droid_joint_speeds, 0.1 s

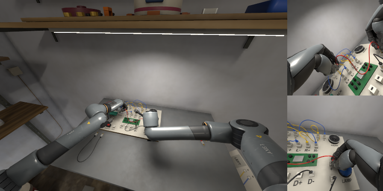R joints 61 44 -83 112 29 -82 136, 565 -24 920, 14 32 -94, 78 -62 -9, 0, tips 16 39 124, 24 55 125, 6 45 122, -14 43 56. L joints 22 53 -35 110 42 -27 14, 638 138 984, 41 -29 -86, -68 53 -50, 0, tips 16 -40 123, 24 -55 125, 6 -44 122, -14 -43 56. Torso joints 699. Base. Head 0 36. Camera 138 0 1469, 81 0 -59, 0 -100 0

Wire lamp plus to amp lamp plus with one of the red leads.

[-0.02, -0.02, -0.01, -0.03, -0.02, 0.02, 0.00, 1.00, 0.000, 0.000, 0.000, 0.000, 0.000, 0.000, 0.000, 0.000, 0.000, 0.000, 0.000, 0.000, 0.00, 0.00, 0.00, 0.00, 0.00, 0.00, 0.00, 1.00, 0.000, 0.000, 0.000, 0.000, 0.000, 0.000, 0.000, 0.000, 0.000, 0.000, 0.000, 0.000, 0.000, 0.000, 0.000, 0.00, 0.00, 0.00]
